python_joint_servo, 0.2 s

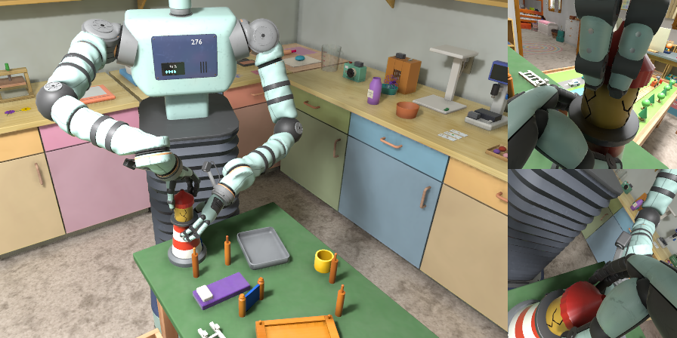R joints 74 35 -74 73 144 -93 -62, 450 -60 921, 0 -1 -100, -72 70 -1, 63, tips 13 1 104, 18 77 105, 3 77 105. L joints 25 18 -44 89 45 -33 65, 452 -59 832, -8 -81 -58, -100 10 0, 54, tips 13 -6 104, 18 -71 105, 4 -74 105. Torso joints 297. Base. Camera 1353 -95 1512, -85 20 -49, 23 97 1
right.servo_j([1.289, 0.614, -1.285, 1.282, 2.518, -1.630, -1.089])
right.gripper.move(0.063)
right.move_thumb(0.013, 0.001, 0.104)
right.move_index(0.018, 0.077, 0.105)
right.move_middle(0.003, 0.077, 0.105)
left.servo_j([0.428, 0.314, -0.760, 1.554, 0.779, -0.577, 1.129])
left.gripper.move(0.054)
left.move_thumb(0.013, -0.006, 0.104)
left.move_index(0.018, -0.071, 0.105)
left.move_middle(0.004, -0.074, 0.105)
torso.move(0.297)
base.move(0.000, 0.000, 0.000)

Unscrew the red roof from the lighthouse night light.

right.servo_j([1.231, 0.761, -1.284, 1.513, 2.278, -1.217, -0.783])
right.gripper.move(0.062)
right.move_thumb(0.013, 0.002, 0.105)
right.move_index(0.017, 0.077, 0.105)
right.move_middle(0.003, 0.076, 0.105)
left.servo_j([0.429, 0.313, -0.760, 1.551, 0.778, -0.576, 1.128])
left.gripper.move(0.040)
left.move_thumb(0.013, -0.033, 0.100)
left.move_index(0.017, -0.056, 0.104)
left.move_middle(0.004, -0.062, 0.103)
